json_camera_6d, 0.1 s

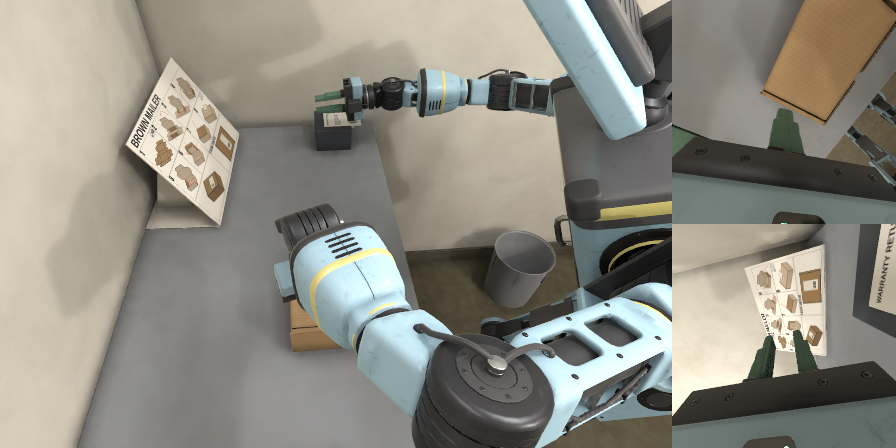R -46 -341 1209, -99 14 -2, 9 68 73, 26. L -41 137 751, -4 60 80, 94 -25 24, 0. Base. Camera 801, 0 -70 -72
{"right": {"position": [-0.046, -0.341, 1.209], "rotation": [-0.116, -0.720, 0.684, 0.088, 0.678, 0.729], "gripper": 0.026}, "left": {"position": [-0.041, 0.137, 0.751], "rotation": [-0.340, -0.762, 0.551, 0.939, -0.250, 0.235], "gripper": 0.000}, "base": [0.000, 0.000, 0.000]}

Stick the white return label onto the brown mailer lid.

{"right": {"position": [-0.047, -0.340, 1.209], "rotation": [-0.116, -0.720, 0.684, 0.089, 0.679, 0.729], "gripper": 0.026}, "left": {"position": [-0.042, 0.137, 0.751], "rotation": [-0.341, -0.762, 0.550, 0.939, -0.250, 0.235], "gripper": 0.000}, "base": [-0.007, 0.025, -0.108]}
